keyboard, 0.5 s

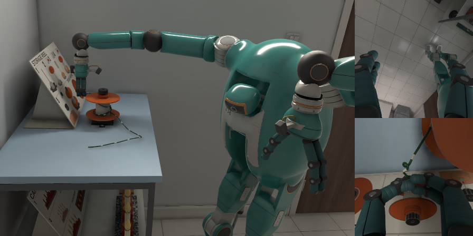R -376 473 1346, 0 100 1, 13 1 -99, 0, tips 0 -7 129, 12 2 130, -12 2 130. L 290 361 640, -1 100 -1, -53 0 85, 126, tips 0 75 145, 12 -74 147, -12 -74 147. Base. Camera 554, 3 37 93, 100 -9 0

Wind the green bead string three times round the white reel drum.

R> a1 r2 w3
